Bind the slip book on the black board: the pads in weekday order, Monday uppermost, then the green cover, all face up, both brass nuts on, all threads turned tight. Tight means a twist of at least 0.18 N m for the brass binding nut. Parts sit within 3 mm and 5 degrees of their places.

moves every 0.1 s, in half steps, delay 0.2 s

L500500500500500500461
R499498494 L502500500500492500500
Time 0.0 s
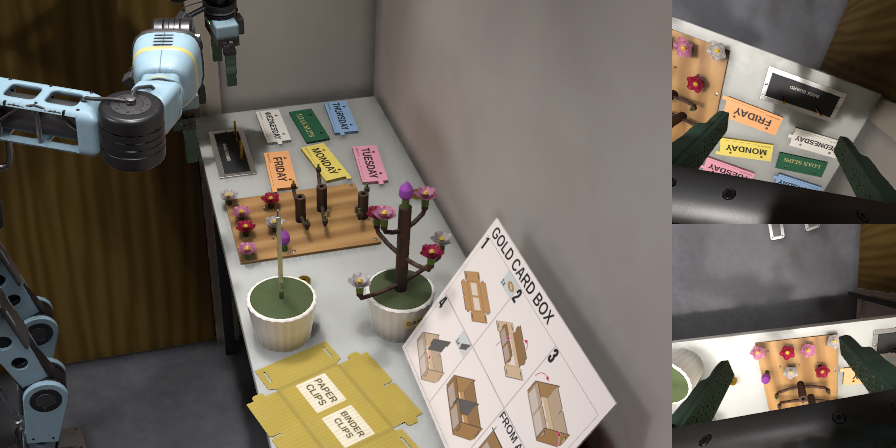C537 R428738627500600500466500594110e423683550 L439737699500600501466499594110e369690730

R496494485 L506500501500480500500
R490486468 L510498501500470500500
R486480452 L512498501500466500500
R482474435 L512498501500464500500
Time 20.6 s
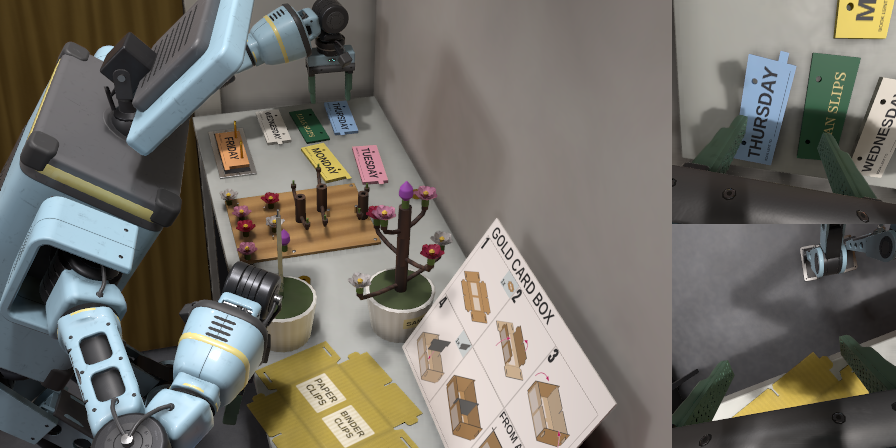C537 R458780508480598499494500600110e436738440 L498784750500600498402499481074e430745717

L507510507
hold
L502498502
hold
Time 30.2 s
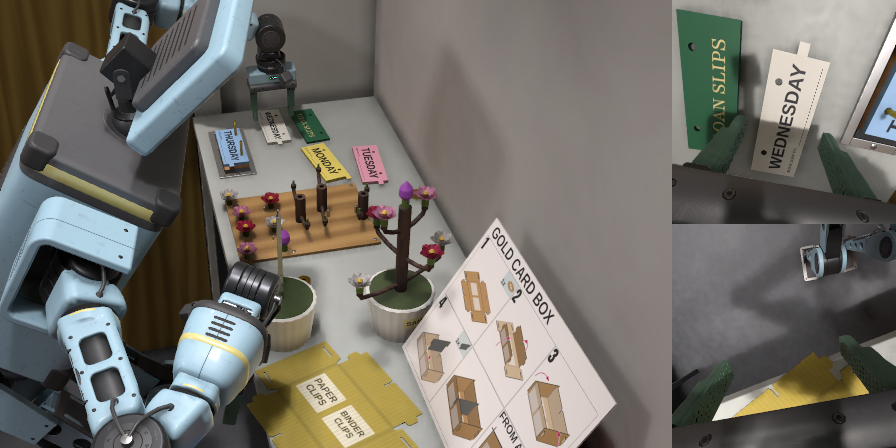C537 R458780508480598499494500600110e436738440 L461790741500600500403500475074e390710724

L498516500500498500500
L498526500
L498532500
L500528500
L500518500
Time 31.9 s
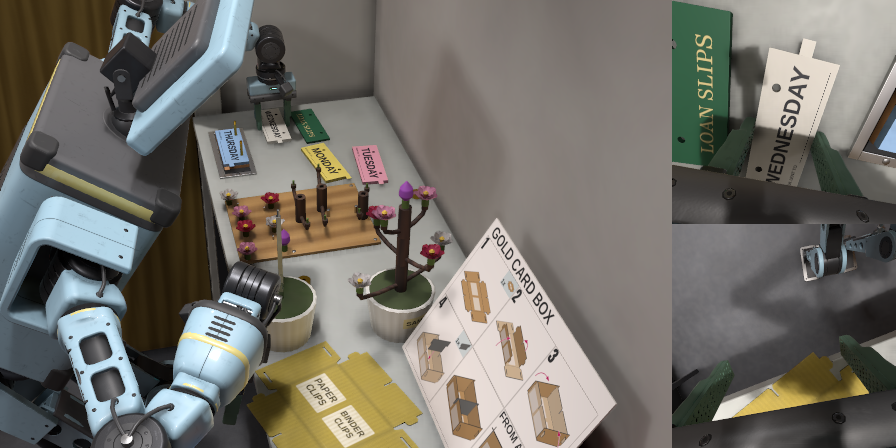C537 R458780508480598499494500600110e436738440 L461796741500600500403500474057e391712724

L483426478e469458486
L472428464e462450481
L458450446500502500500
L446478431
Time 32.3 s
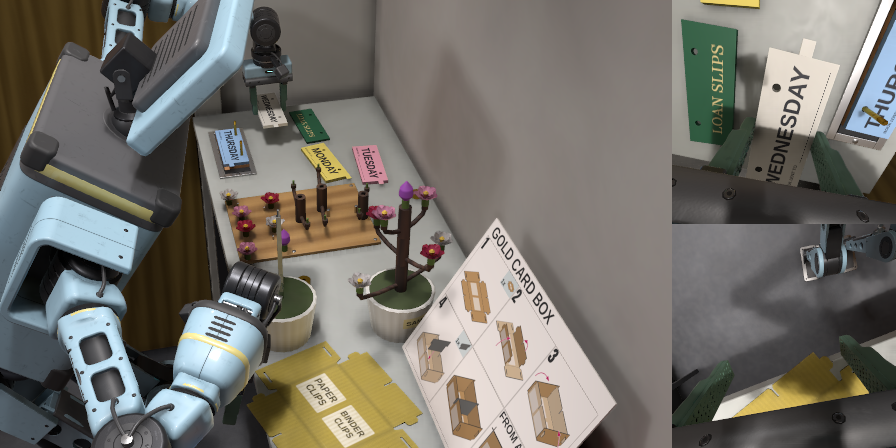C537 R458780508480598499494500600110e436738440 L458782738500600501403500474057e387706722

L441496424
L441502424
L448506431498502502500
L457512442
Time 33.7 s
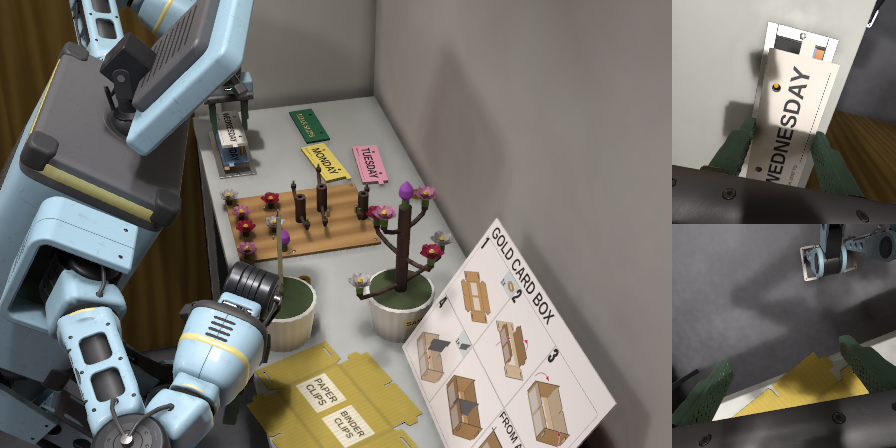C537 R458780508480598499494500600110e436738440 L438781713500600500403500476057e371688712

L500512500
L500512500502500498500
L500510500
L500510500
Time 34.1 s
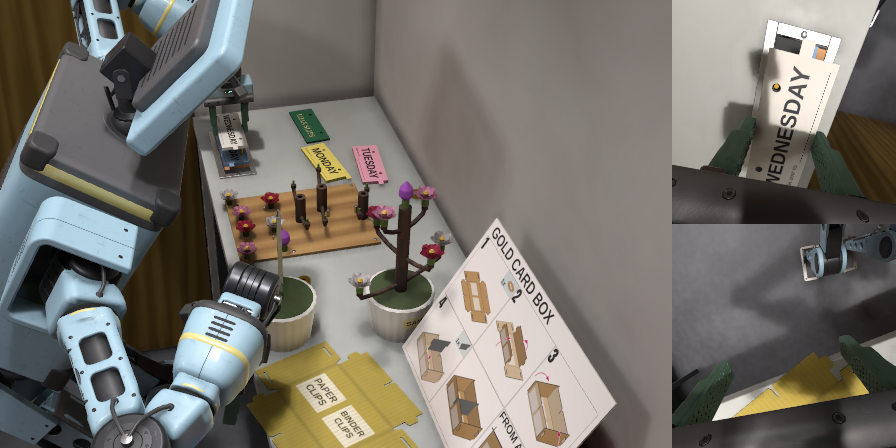C537 R458780508480598499494500600110e436738440 L438783713500600500403500476057e372689712

L500512500
L500512500
L500510500
L500510500
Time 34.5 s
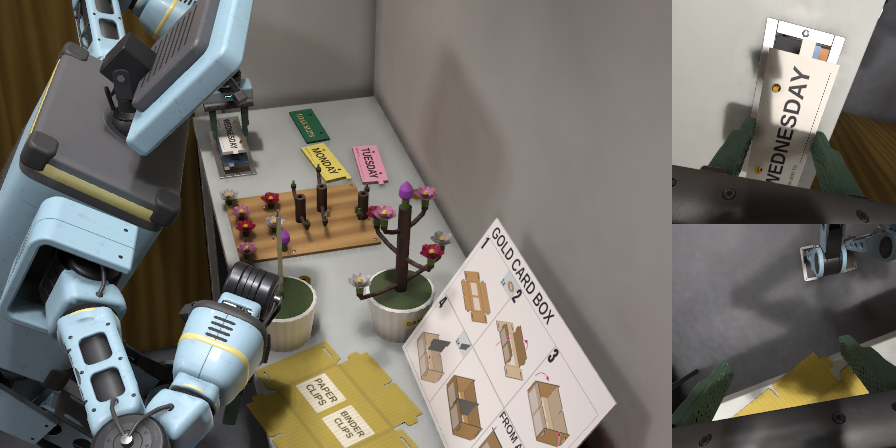C537 R458780508480598499494500600110e436738440 L438786713500600501403501476057e373690713

L500512500
L500512500
L500510500
L500510500
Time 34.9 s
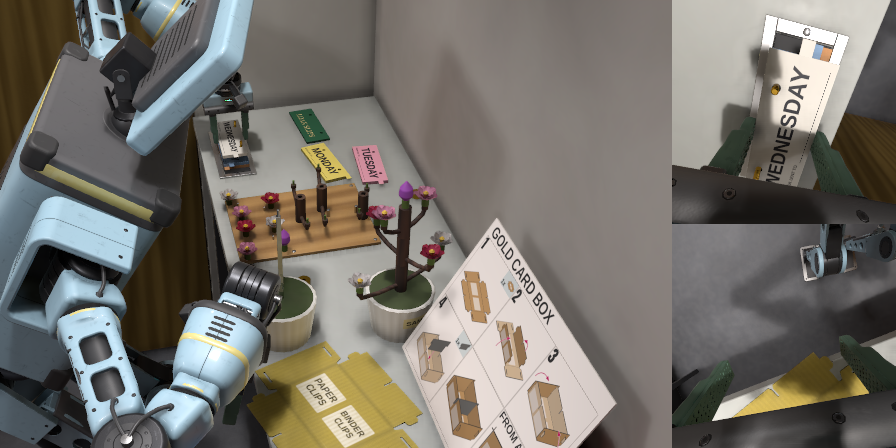C537 R458780508480598499494500600110e436738440 L438788713500600501403501476057e373690713

L500510500
L502510502
L502510500
L500506500
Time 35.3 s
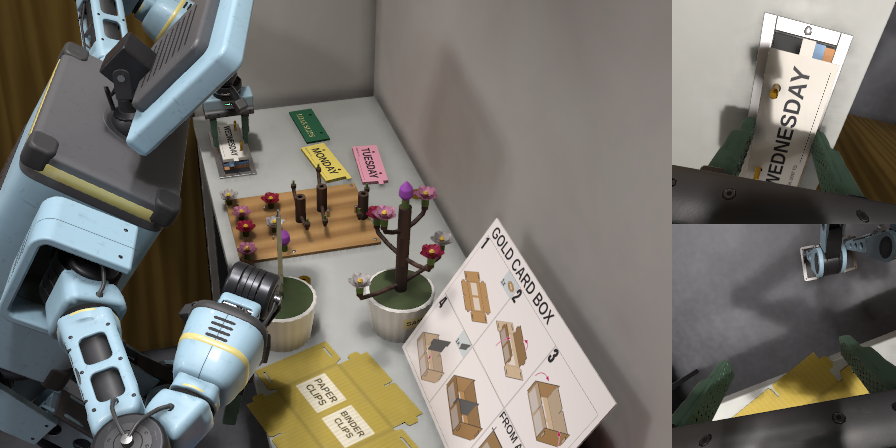C537 R458780508480598499494500600110e436738440 L438791713500600501403501476057e374691714

L500500500
hold
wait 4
L500500500500500500517
hold
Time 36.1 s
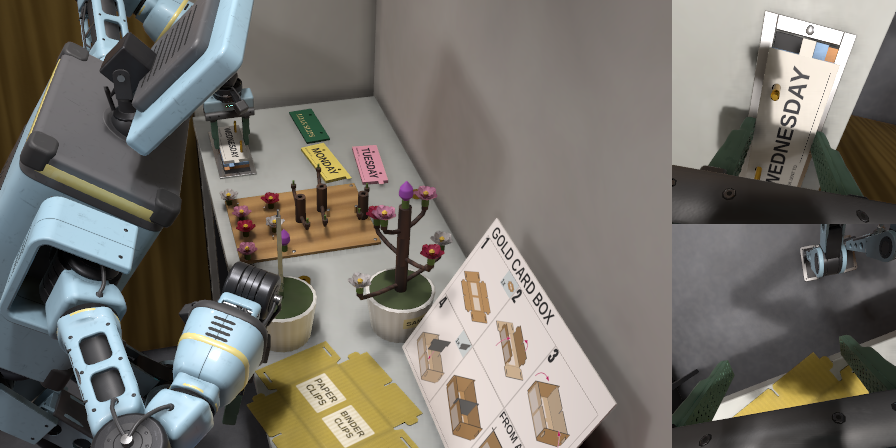C537 R458780508480598499494500600110e436738440 L438792713500600501403501476057e375692715

hold
hold
hold
L500490500
L500476500
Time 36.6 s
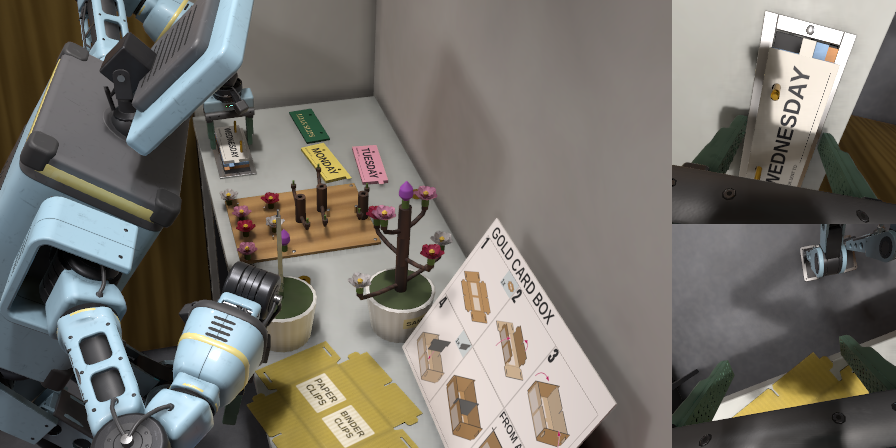C537 R458780508480598499494500600110e436738440 L438792713500600501403501476074e375692715

L504452499
L512430498
L543440491500502500500
L580468488500504502500
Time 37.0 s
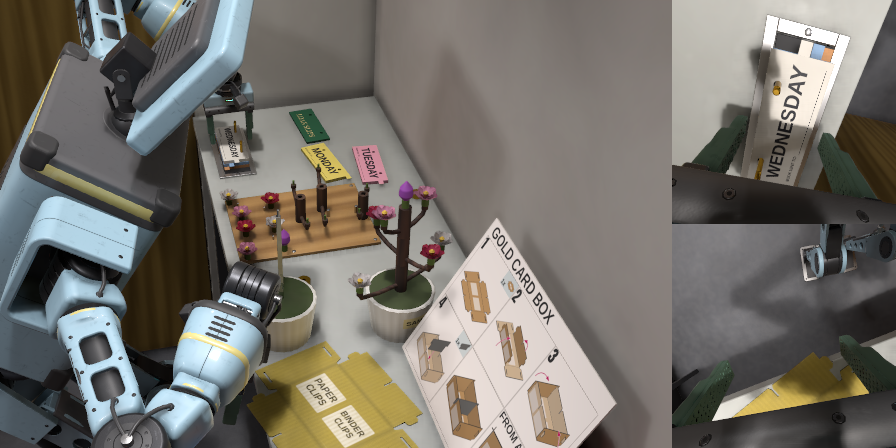C537 R458780508480598499494500600110e436738440 L439786713500600501403501476074e373690713

L605494485498504502500e578566552
L611502484498504500500e584590553
L595500486e573596541
L572500487500502500500
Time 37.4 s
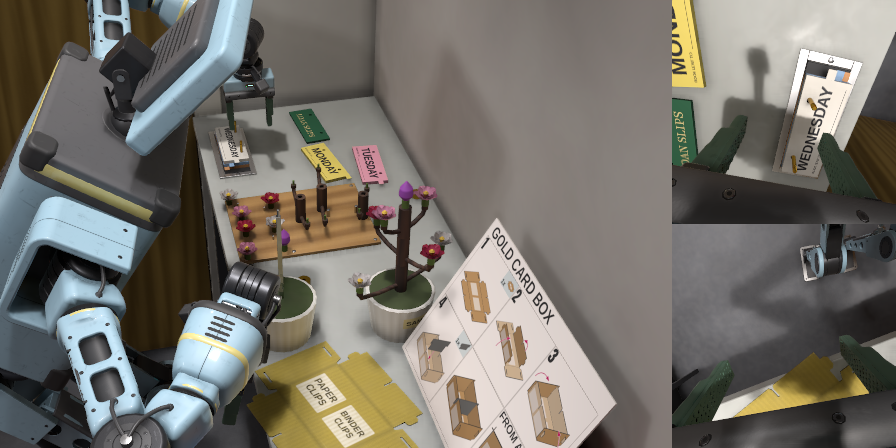C537 R458780508480598499494500600110e436738440 L453778711500600500402500478074e382695718

L560500489502504498500
L555500493
L559502495e566656500
L565504492498500500500e583642484
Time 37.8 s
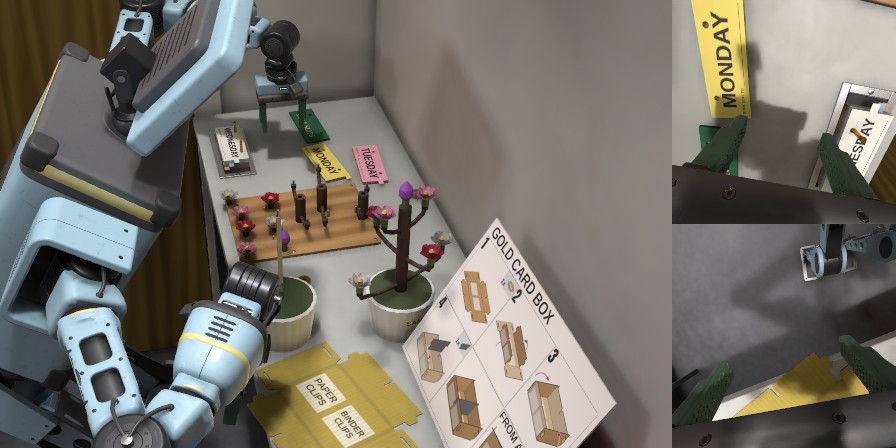C537 R458780508480598499494500600110e437738440 L470778708500600500402500481074e396716725

L572500487500504500500
L582500486
L597500484500504500500e603532465
L607506483500504500500e599498466
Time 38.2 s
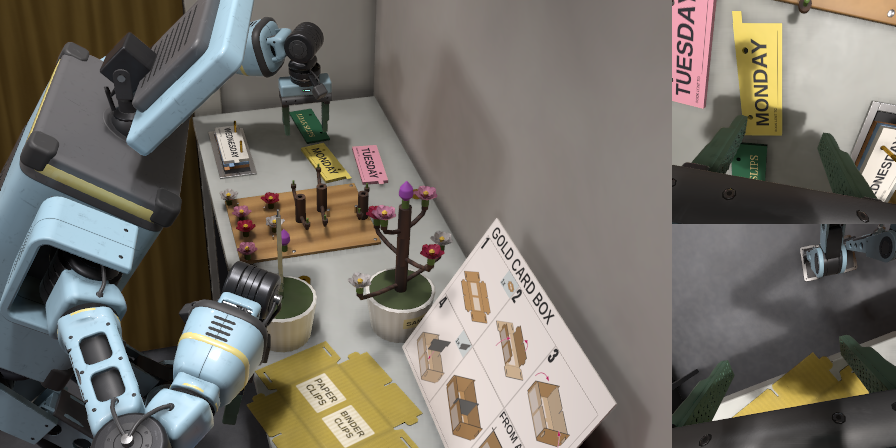C537 R458780508480598499494500600110e436738440 L484778706500600500402500482074e412745723

L609512483500504498500e593482465
L595530486500504498500e575486467
L578550492e556498469
L553552497
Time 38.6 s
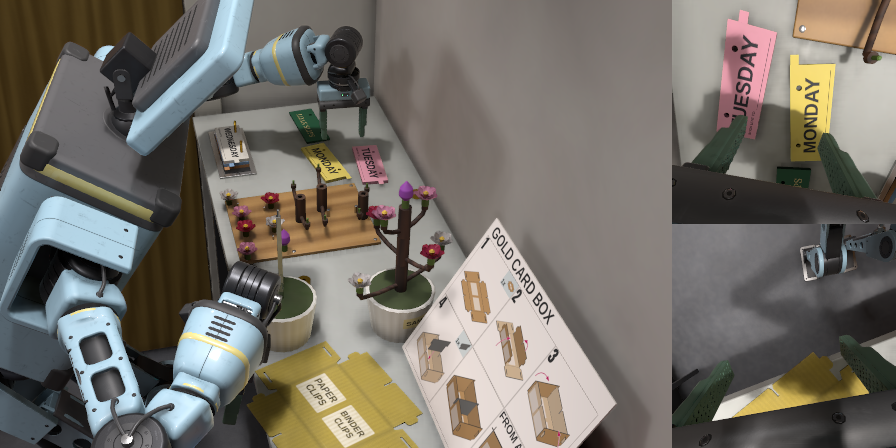C537 R458780508480598499494500600110e436738440 L506779702499600500401499485074e433748714

L531542498
L512524500
hold
L500502502
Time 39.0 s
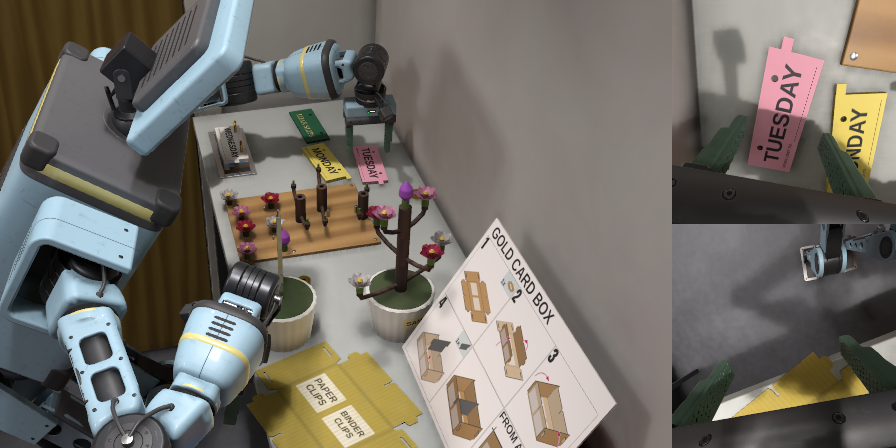C537 R458780508480598499494500600110e436738440 L518789700500600500401500486074e443749709

hold
hold
L500504500
L500510500
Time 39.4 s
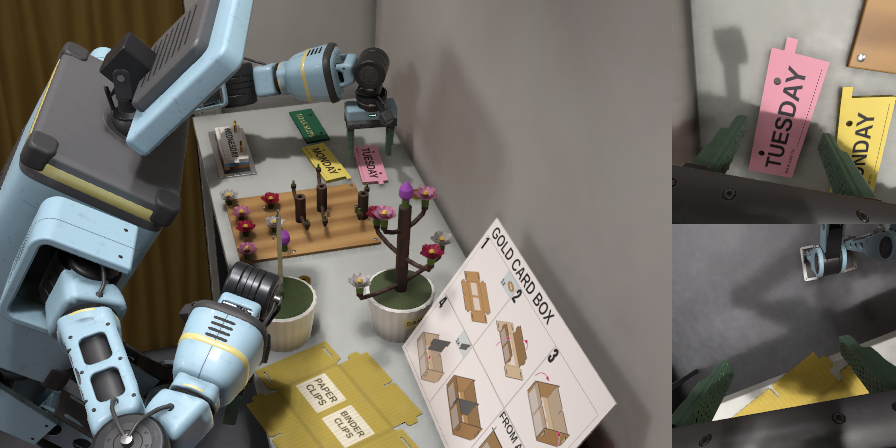C537 R458780508480598499494500600110e436738440 L518790700500600500401500486074e443749708

L500520500
L500528500
L500528500
L500520500
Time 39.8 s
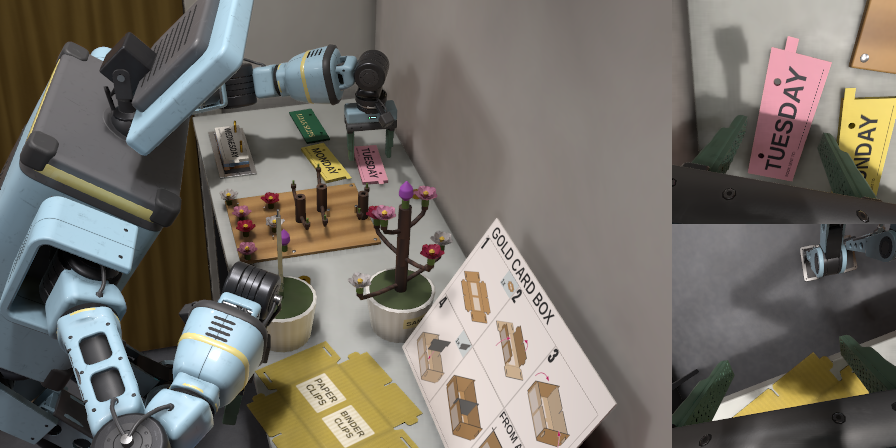C537 R458780508480598499494500600110e436738440 L519792700500600500401500486074e442750708

L500512500
hold
hold
hold
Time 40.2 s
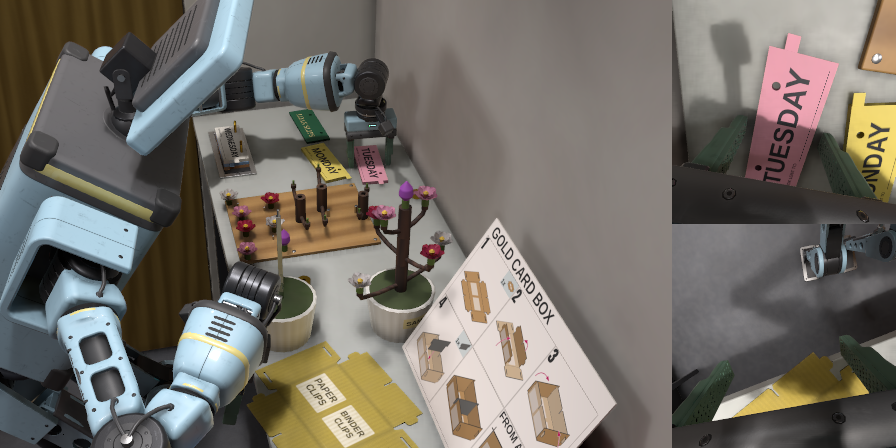C537 R458780508480598499494500600110e436738440 L518797700500600500401500486074e442752708

L500500500500500500478
hold
hold
hold
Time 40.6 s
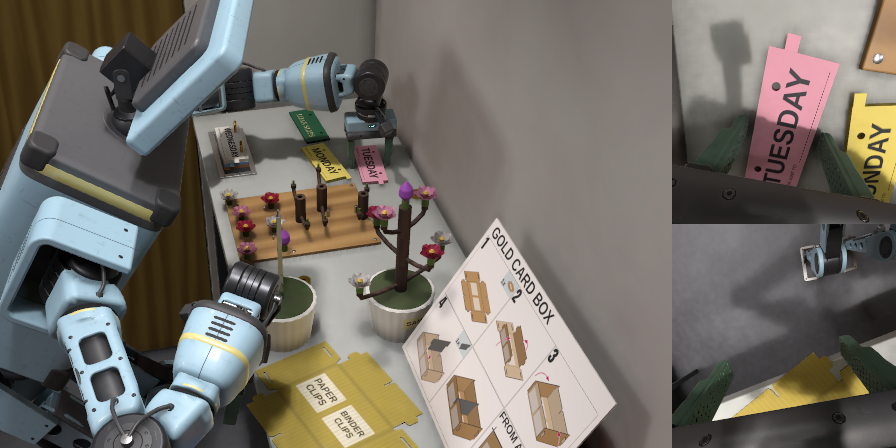C537 R458780508480598499494500600110e436738440 L518797700500600500401500486064e442752708

L500496500
L500484500500500500494
L496468501
L481446504
L461430505
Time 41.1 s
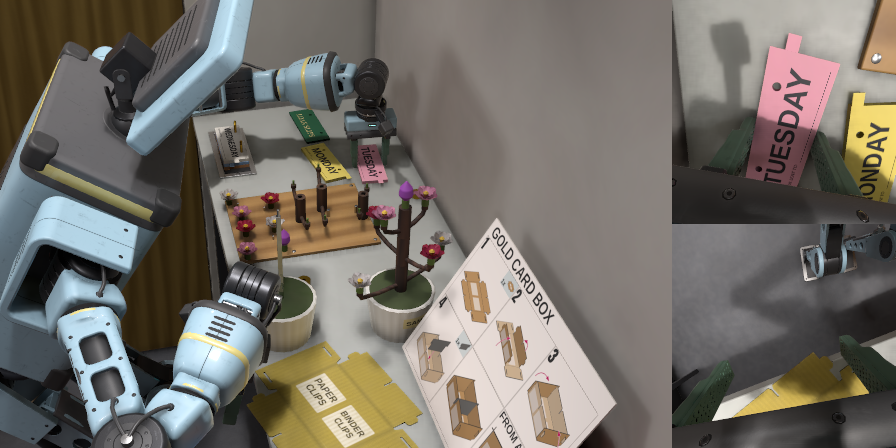C537 R458780508480598499494500600110e436738440 L518796700500600500401500486057e442751708

L440426509500498500500
L422438510
L408464513500496502500e418466546
L397486515500496502500e402462546
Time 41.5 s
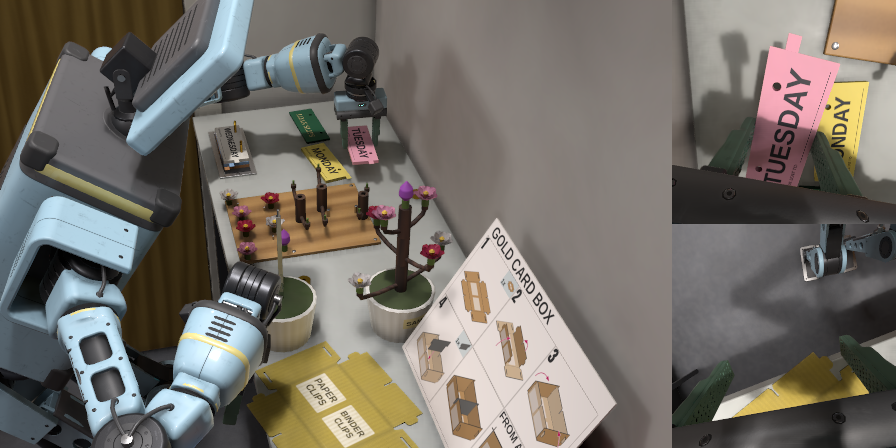C537 R458780508480598499494500600110e436738440 L511782701501600500401501485057e436747713

L393498517498496502500
L393500515498496500500
L395500515500496500500
L395498515
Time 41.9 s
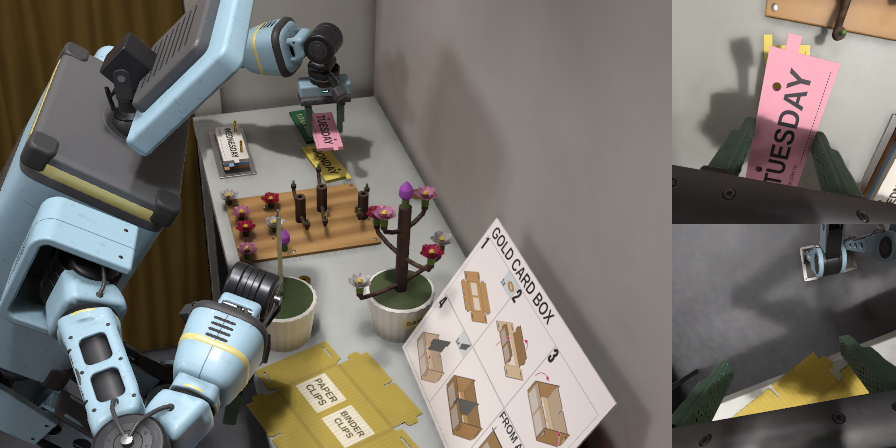C537 R458780508480598499494500600110e436738440 L490778705500600501402501482057e416739723

L393500515500496502500
L393500515
L393500515498496500500e399404467
L397500515498496500500
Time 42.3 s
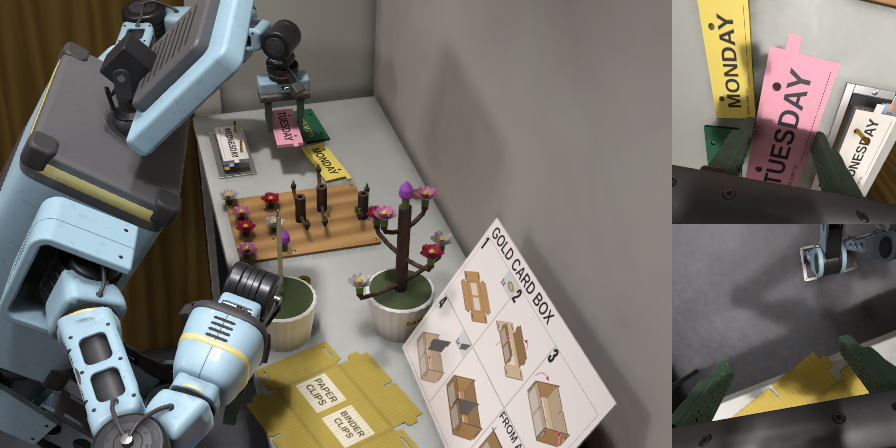C537 R458780508480598499494500600110e436738440 L467778708500600501402501480057e392719725

L405506516
L420512512500498502500
L449516508
L475518505
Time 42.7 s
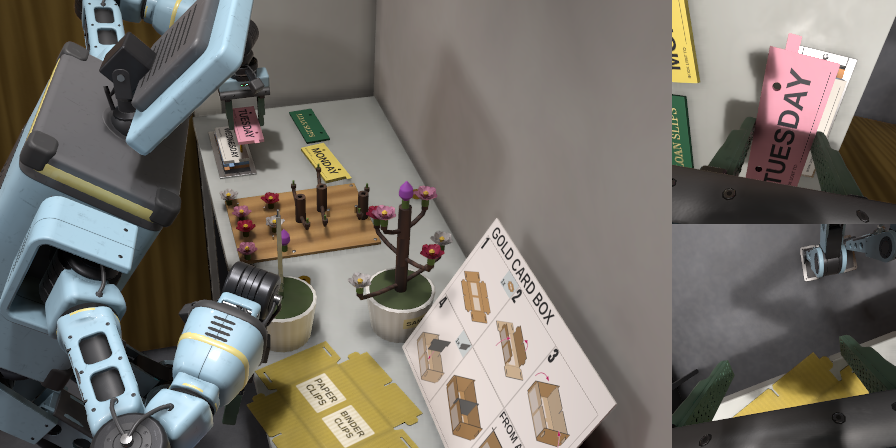C537 R458780508480598499494500600110e436738440 L446778712501600500403501477057e371701717

L492512503
hold
hold
hold
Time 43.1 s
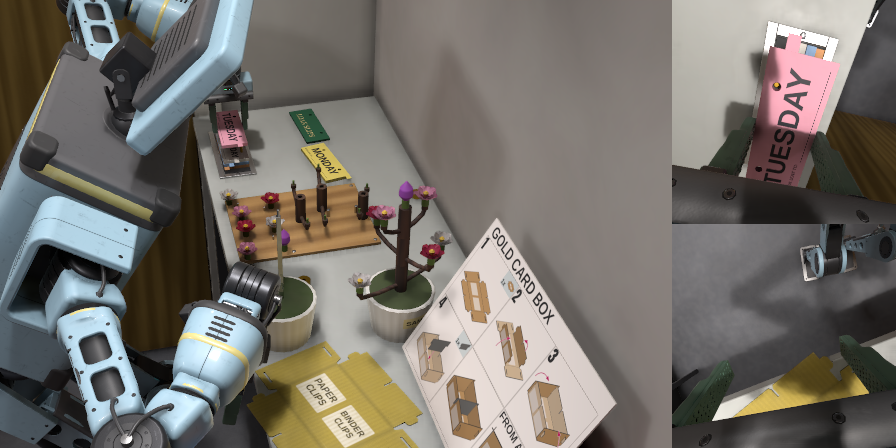C537 R458780508480598499494500600110e436738440 L438781713500600500403500477057e366697714

L502504502
L502508502
L500510502
L500510500500498500500
L500510500
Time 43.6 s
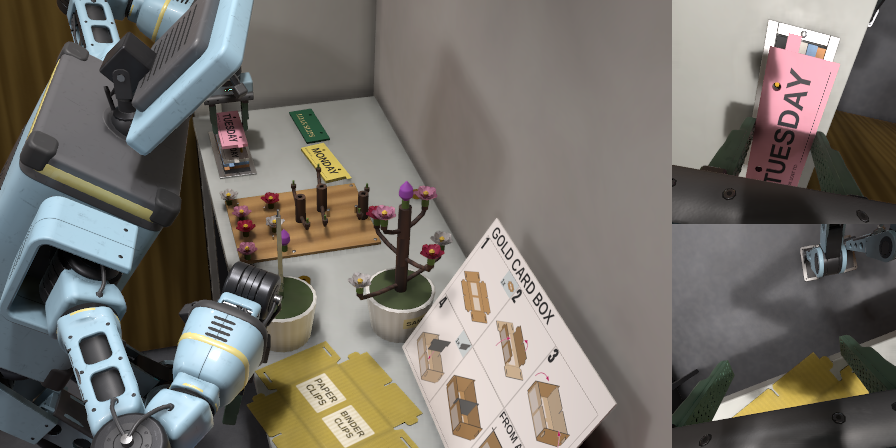C537 R458780508480598499494500600110e436738440 L438782713500600500403500477057e367697714

L500510500
L500510500
L500510500
L500510500
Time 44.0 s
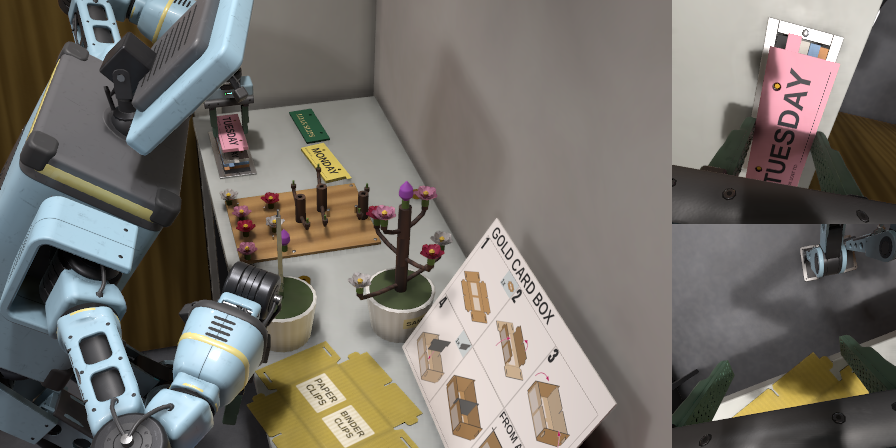C537 R458780508480598499494500600110e436738440 L438784713500600500403500476057e368698715

L500510500
L500510500
L500510500
L500510500
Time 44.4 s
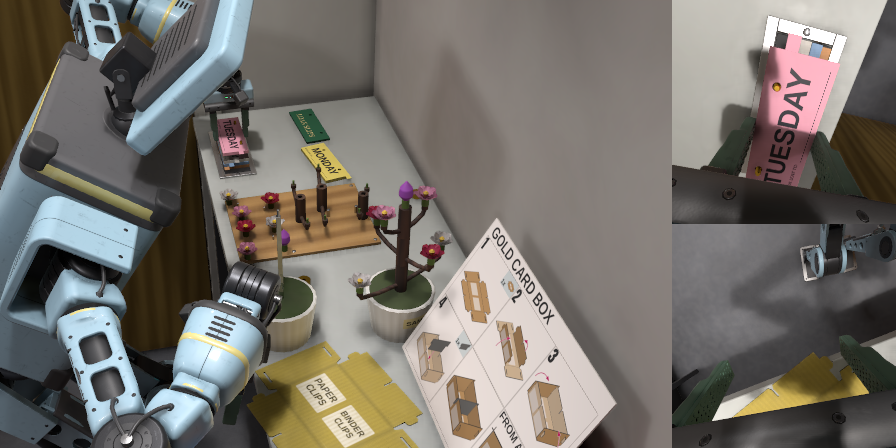C537 R458780508480598499494500600110e436738440 L438787713500600500403500476057e368698715

L500510500
L500510500
L500510500
hold
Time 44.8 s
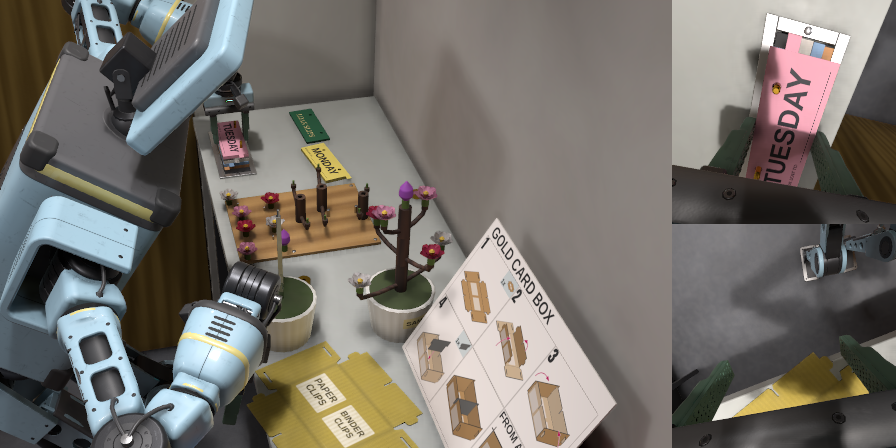C537 R458780508480598499494500600110e436738440 L438789713500600500403500476057e369699716

L500500500
hold
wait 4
L500500500500500500517
hold
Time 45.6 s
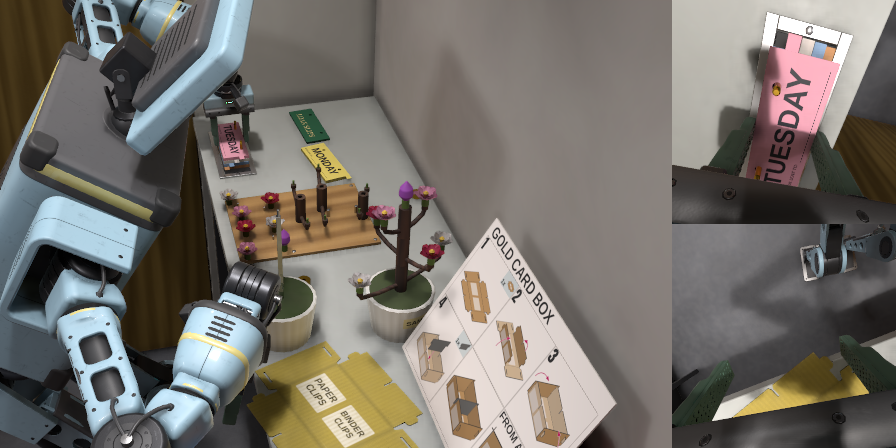C537 R458780508480598499494500600110e436738440 L438790713500600500403500476057e370699716

hold
hold
L500498500
L500490500
L500476500
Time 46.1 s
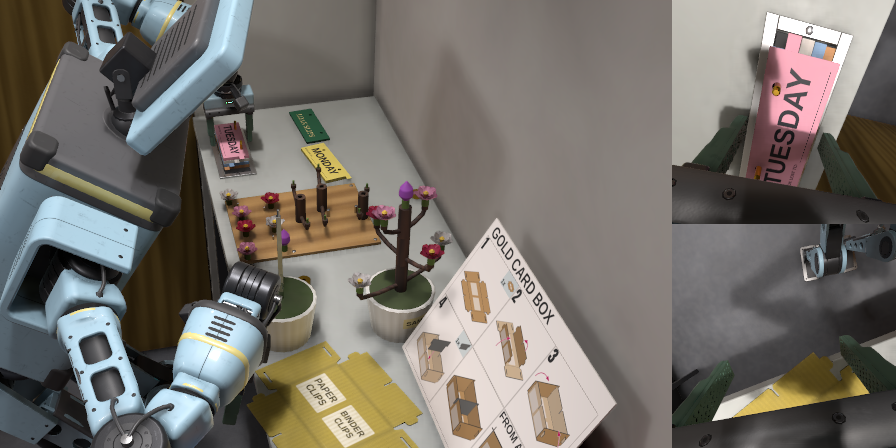C537 R458780508480598499494500600110e436738440 L438790713500600500403500476074e370699716

L508454497
L523436495500498500500
L554452489500494500500
L587480483500492500500
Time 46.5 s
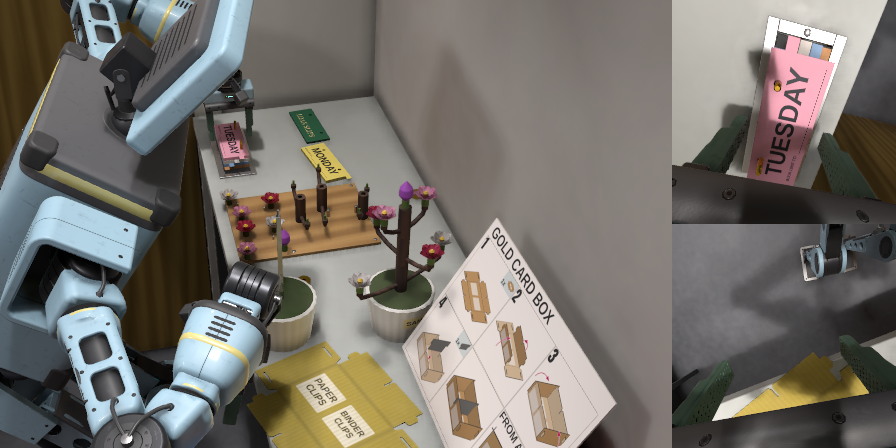C537 R458780508480598499494500600110e436738440 L439784713500600500403500476074e368698715

L603500479500490500500e591574548
L605502479500490500500e591594544
L603500481500490500500
L603502481500490500500
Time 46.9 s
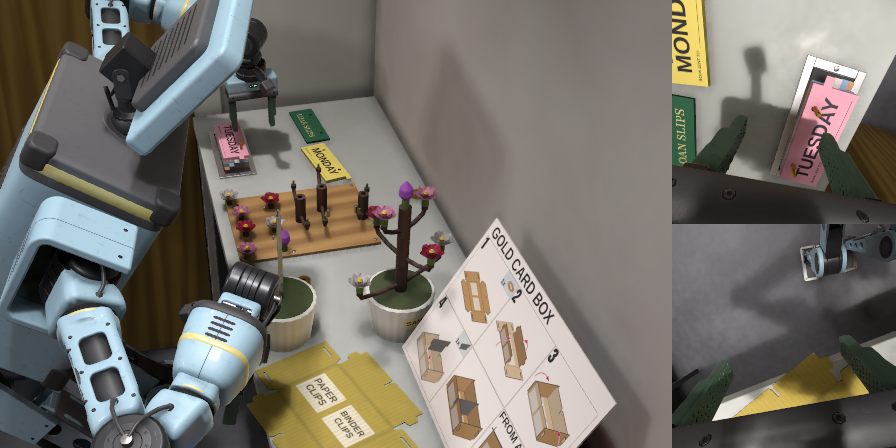C537 R458780508480598499494500600110e436738440 L455778710500600500404500471074e380706721

L603510479500490498500
L601518480500490498500
L585536482500492500500
L566552486
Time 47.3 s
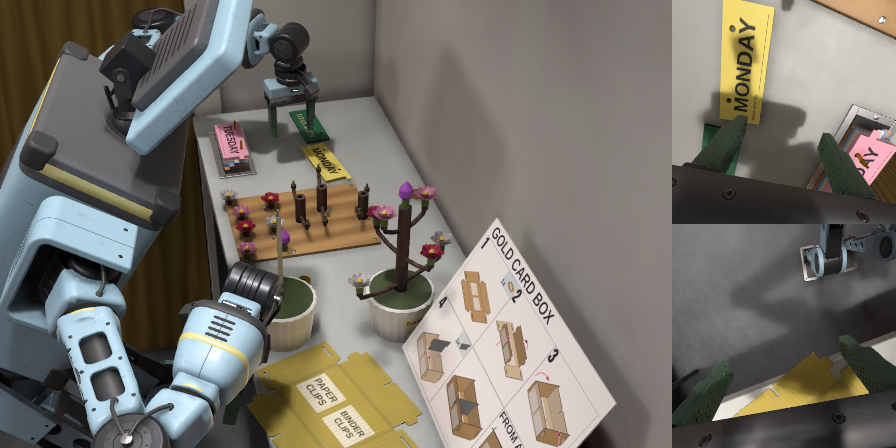C537 R458780508480598499494500600110e436738440 L477779705500600500407500463074e403730725

L541550491
L523536497
L508518499
hold
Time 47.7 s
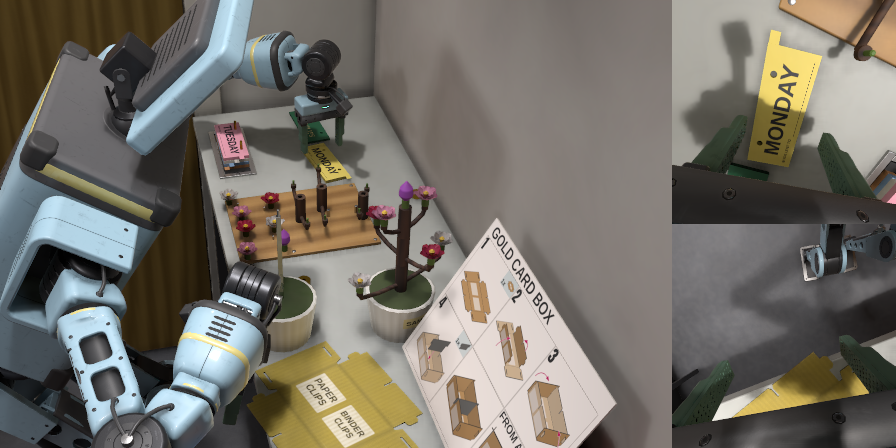C537 R458780508480598499494500600110e436738440 L492788702499600500408499460074e418745721

hold
hold
L500506500
L500514500
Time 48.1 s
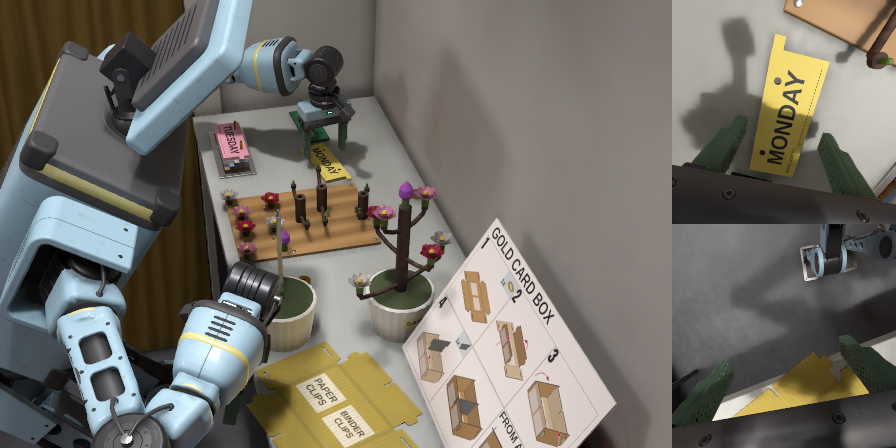C537 R458780508480598499494500600110e436738440 L493790702500600500408500460074e418746721

L500524500
L500530498e496500501
L500526500
L502516500
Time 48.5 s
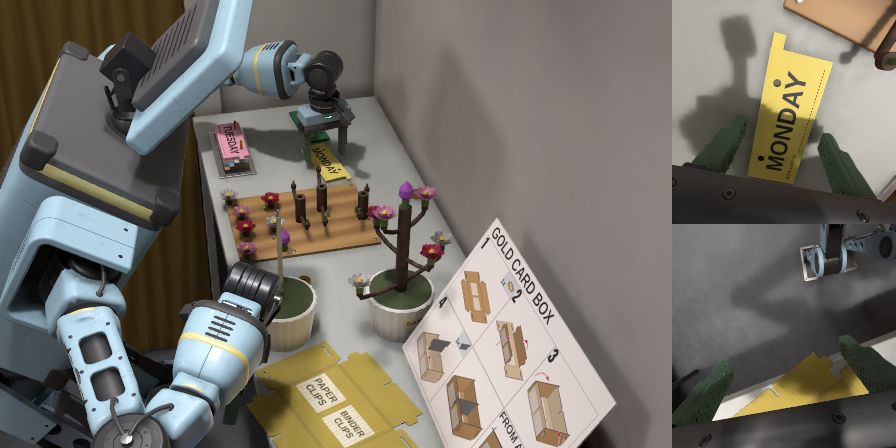C537 R458780508480598499494500600110e436738440 L493794702500600500408500460074e418747720

L500508500
L500504500
hold
hold
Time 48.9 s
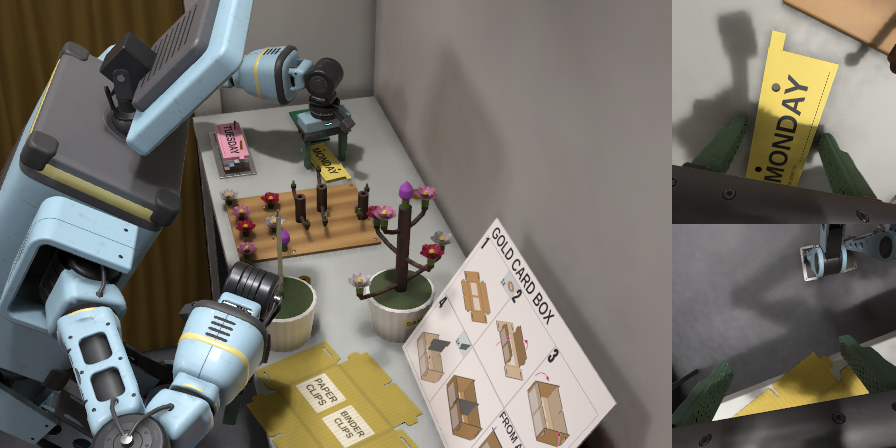C537 R458780508480598499494500600110e436738440 L493797702500600500408500460074e418747721

L500500500500500500478
hold
hold
hold
hold
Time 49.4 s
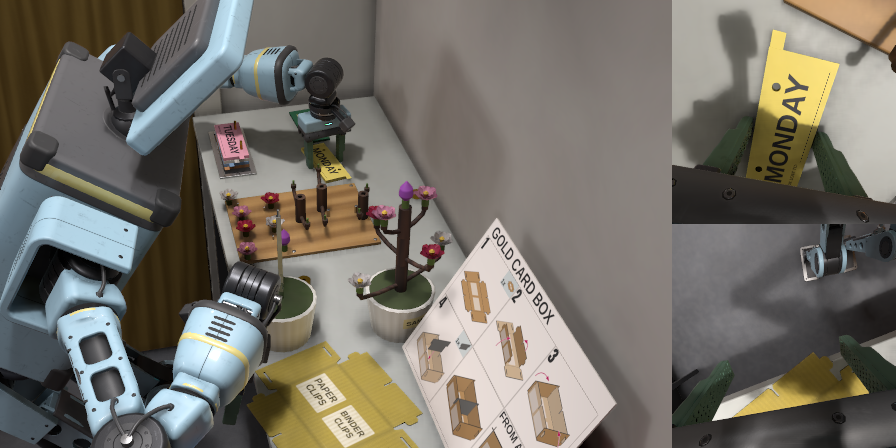C537 R458780508480598499494500600110e436738440 L493797702500600500408500460058e418747721

L500500500500500500494
L500492500
L500480500
L500456500
L500430500500502500500
